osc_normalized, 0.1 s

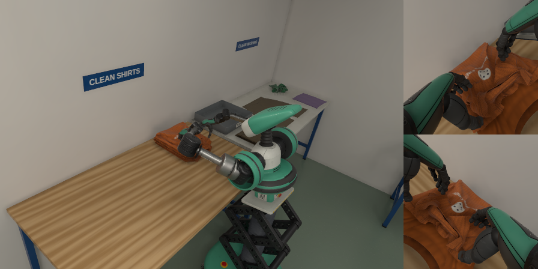R 595 -133 930, 8 15 -99, 96 26 11, 69, tips 15 5 125, 21 89 126, 4 89 125, -13 90 122, -28 91 108. L 601 24 928, 8 -14 -99, -97 22 -11, 70, tips 15 -4 124, 21 -89 125, 4 -89 125, -12 -90 122, -28 -91 109. Base. Camera -441 1274 1964, 51 -69 -51, -75 -65 11

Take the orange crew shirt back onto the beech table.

[0.004, 0.006, -0.036, 0.018, -0.006, -0.009, -0.45, 0.000, 0.000, 0.000, 0.000, 0.000, 0.000, 0.000, 0.000, 0.000, 0.000, 0.000, 0.000, 0.000, 0.000, 0.000, -0.002, -0.005, -0.037, 0.000, 0.000, 0.000, -0.46, 0.000, 0.000, 0.000, 0.000, 0.000, 0.000, 0.000, 0.000, 0.000, 0.000, 0.000, 0.000, 0.000, 0.000, 0.000, 0.000, 0.000, 0.000]
